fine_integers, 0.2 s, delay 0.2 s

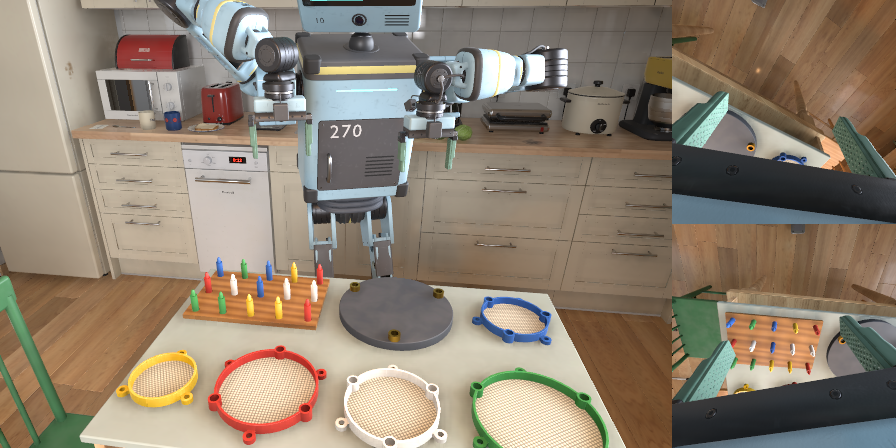R 347 -252 399, 0 0 -100, 0 100 0, 110. L 351 97 348, 0 0 -100, 0 100 0, 110. Base. Camera 1359 -311 673, -90 16 -41, 18 98 0
34720,-25223,39889,1,31392,4,11000,35104,9704,34753,-2,31396,-7,11000,0,0,0

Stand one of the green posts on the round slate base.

34913,-25252,39890,6,31410,1,11000,35311,9661,34733,-1,31421,0,11000,10558,1181,-1549
